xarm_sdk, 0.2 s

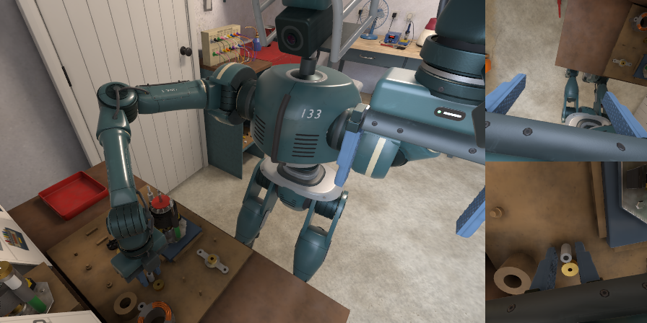R 497 -136 33, 0 0 -100, -100 1 0, 27. L 380 258 448, 0 0 -100, 0 -100 0, 110. Base. Camera 635 229 640, -65 -45 -61, -58 82 1
right.set_servo_cartesian([497.3, -136.3, 32.7, -180.0, -0.1, -90.4])
right.set_gripper_position(206)
left.set_servo_cartesian([380.3, 258.0, 447.8, 180.0, 0.0, 0.1])
left.set_gripper_position(850)
base.move(0.0, 0.0, 0.0)

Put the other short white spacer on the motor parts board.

right.set_servo_cartesian([497.3, -136.3, 35.3, -180.0, -0.1, -90.4])
right.set_gripper_position(227)
left.set_servo_cartesian([380.5, 257.7, 447.7, 180.0, 0.0, 0.1])
base.move(-0.2, 0.0, 0.0)
